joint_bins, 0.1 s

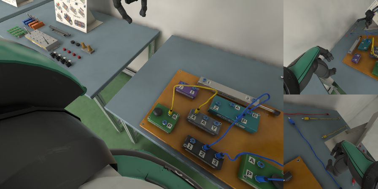R joints 84 59 -94 94 47 -86 108, 537 -385 879, 0 0 -100, 39 -92 0, 6, tips 17 32 106, 18 62 108, 6 44 74, -10 40 66, -22 39 60. L joints 56 103 -39 117 128 -50 -19, 431 310 1135, 12 -28 -95, -81 52 -26, 31, tips 15 -24 124, 24 -70 126, 6 -70 126, -10 -40 66, -21 -39 60. Torso joints 274. Base. Head 35 52. Camera 100 43 1316, 43 35 -83, 57 -82 -5

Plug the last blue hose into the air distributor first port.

122 124 127 122 125 132 131 17 128 128 128 128 128 128 128 128 128 128 128 128 128 128 128 128 128 128 128 128 128 128 81 128 128 128 128 128 128 128 128 128 128 128 128 128 128 128 128 128 128 128 128 128
